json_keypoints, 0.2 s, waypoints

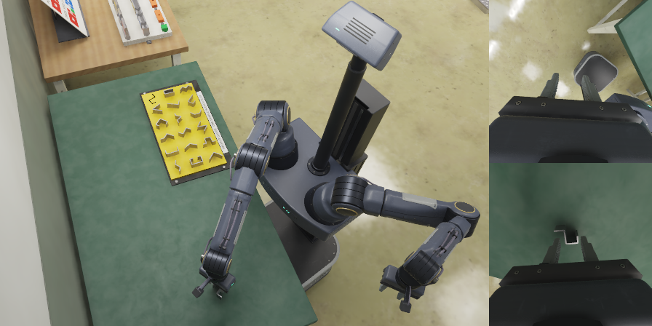R 544 140 54, -1 0 -100, 31 -95 -1, 39. L 152 501 197, 0 0 -100, 48 -88 0, 45. Base. Camera 789 483 1457, -36 -41 -84, -80 60 6
{"right": {"points": [544.8, 139.7, 174.2, 534.5, 168.2, 54.4, 553.0, 111.9, 54.1]}, "left": {"points": [152.5, 501.2, 317.2, 167.9, 471.9, 197.3, 136.5, 529.3, 197.1]}, "base": [0.0, 0.0, 0.000]}

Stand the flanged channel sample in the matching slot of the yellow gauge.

{"right": {"points": [544.9, 139.6, 162.5, 534.5, 168.0, 42.6, 553.0, 111.7, 42.3]}, "base": [0.0, 0.2, 0.000]}
